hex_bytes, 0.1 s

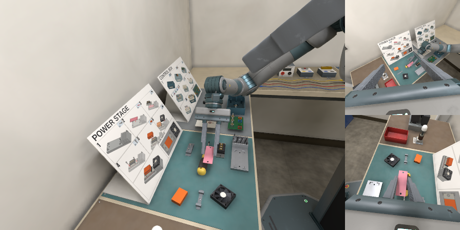R 91 477 500, -19 79 -58, -95 -1 30, 33. L 145 53 259, -44 67 60, 74 -11 66, 128. Camera 556, -5 51 86, 99 10 0

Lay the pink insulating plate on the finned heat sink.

7977037CB7FA80280DC9F800800800800800800000
